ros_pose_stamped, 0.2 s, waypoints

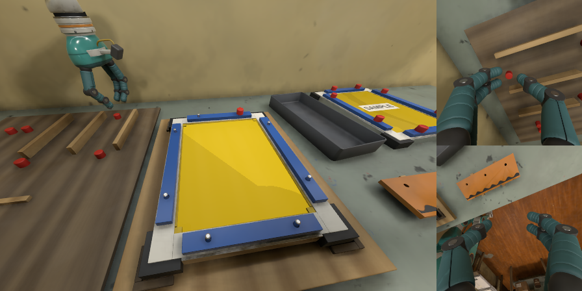R 334 -428 204, 0 0 -100, 1 -100 0, 60, tips 0 -39 145, 12 38 146, -12 38 146. L 519 385 71, 2 0 -100, -100 2 -2, 25, tips 0 22 146, 12 -20 146, -12 -20 146. Base. Head 12 41. Camera 191 17 246, 74 15 -66, 20 -98 0
right_pose: {position: {x: 0.3343, y: -0.4276, z: 0.2038}, orientation: {x: 1.000, y: 0.003, z: -0.001, w: 0.001}}
right_gripper: {position: 0.0596}
right_thumb: {thumb_x: 0.0000, thumb_y: -0.0386, thumb_z: 0.1452}
right_index: {index_x: 0.0115, index_y: 0.0380, index_z: 0.1465}
right_middle: {middle_x: -0.0115, middle_y: 0.0381, middle_z: 0.1464}
left_pose: {position: {x: 0.5189, y: 0.3849, z: 0.0714}, orientation: {x: -0.701, y: 0.713, z: -0.007, w: 0.005}}
left_gripper: {position: 0.0247}
left_thumb: {thumb_x: 0.0000, thumb_y: 0.0217, thumb_z: 0.1458}
left_index: {index_x: 0.0115, index_y: -0.0198, index_z: 0.1462}
left_middle: {middle_x: -0.0115, middle_y: -0.0203, middle_z: 0.1462}
base: {forward: 0.0000, left: 0.0000, turn_left: 0.000}
head: {pan: 0.201, tilt: 0.722}

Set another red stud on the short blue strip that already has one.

right_pose: {position: {x: 0.3344, y: -0.4283, z: 0.2032}, orientation: {x: 1.000, y: 0.003, z: -0.001, w: 0.001}}
right_gripper: {position: 0.0599}
right_thumb: {thumb_x: 0.0000, thumb_y: -0.0389, thumb_z: 0.1452}
right_index: {index_x: 0.0115, index_y: 0.0379, index_z: 0.1468}
right_middle: {middle_x: -0.0115, middle_y: 0.0380, middle_z: 0.1467}
left_pose: {position: {x: 0.5172, y: 0.4029, z: 0.0554}, orientation: {x: -0.703, y: 0.711, z: -0.006, w: 0.005}}
left_gripper: {position: 0.0248}
left_thumb: {thumb_x: 0.0000, thumb_y: 0.0218, thumb_z: 0.1452}
left_index: {index_x: 0.0115, index_y: -0.0195, index_z: 0.1463}
left_middle: {middle_x: -0.0115, middle_y: -0.0203, middle_z: 0.1461}
base: {forward: 0.0000, left: 0.0006, turn_left: -0.001}
head: {pan: 0.203, tilt: 0.705}
